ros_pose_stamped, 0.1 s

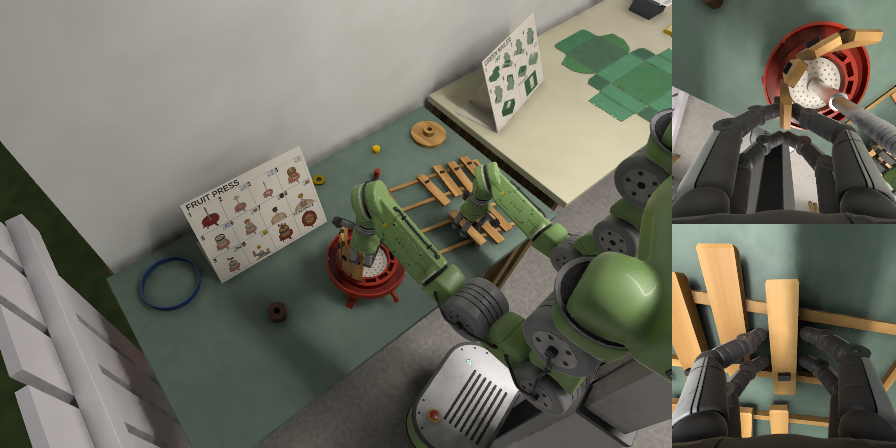R 388 -287 -16, 0 -1 -100, 29 96 -1, 36, tips 18 -27 147, 18 26 147, -18 26 147, -18 -26 147. L 518 116 188, 1 -3 -100, 27 -96 3, 6, tips 19 12 146, 18 -10 145, -18 -5 145, -18 5 145. Base. Camera 201 627 1220, 36 -43 -83, -77 -63 0
right_pose: {position: {x: 0.3884, y: -0.2873, z: -0.0165}, orientation: {x: -0.146, y: -0.989, z: 0.005, w: 0.001}}
right_gripper: {position: 0.0364}
right_thumb: {thumb_x: 0.0183, thumb_y: -0.0265, thumb_z: 0.1466}
right_index: {index_x: 0.0184, index_y: 0.0259, index_z: 0.1468}
right_middle: {middle_x: -0.0184, middle_y: 0.0258, middle_z: 0.1467}
right_ring: {ring_x: -0.0184, ring_y: -0.0262, ring_z: 0.1468}
left_pose: {position: {x: 0.5184, y: 0.1160, z: 0.1877}, orientation: {x: 0.990, y: 0.138, z: 0.005, w: 0.013}}
left_gripper: {position: 0.0062}
left_thumb: {thumb_x: 0.0185, thumb_y: 0.0120, thumb_z: 0.1463}
left_index: {index_x: 0.0184, index_y: -0.0102, index_z: 0.1453}
left_middle: {middle_x: -0.0184, middle_y: -0.0050, middle_z: 0.1452}
left_ring: {ring_x: -0.0184, ring_y: 0.0051, ring_z: 0.1451}
base: {forward: 0.0000, left: 0.0000, turn_left: 0.000}

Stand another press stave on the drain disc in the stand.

right_pose: {position: {x: 0.3884, y: -0.2874, z: -0.0166}, orientation: {x: -0.146, y: -0.989, z: 0.005, w: 0.001}}
right_gripper: {position: 0.0365}
right_thumb: {thumb_x: 0.0183, thumb_y: -0.0261, thumb_z: 0.1465}
right_index: {index_x: 0.0184, index_y: 0.0258, index_z: 0.1467}
right_middle: {middle_x: -0.0184, middle_y: 0.0260, middle_z: 0.1466}
right_ring: {ring_x: -0.0184, ring_y: -0.0260, ring_z: 0.1468}
left_pose: {position: {x: 0.5180, y: 0.1157, z: 0.1799}, orientation: {x: 0.990, y: 0.138, z: 0.005, w: 0.013}}
left_gripper: {position: 0.0000}
left_thumb: {thumb_x: 0.0185, thumb_y: -0.0047, thumb_z: 0.1387}
left_index: {index_x: 0.0184, index_y: 0.0135, index_z: 0.1328}
left_middle: {middle_x: -0.0184, middle_y: 0.0172, middle_z: 0.1321}
left_ring: {ring_x: -0.0184, ring_y: -0.0171, ring_z: 0.1320}
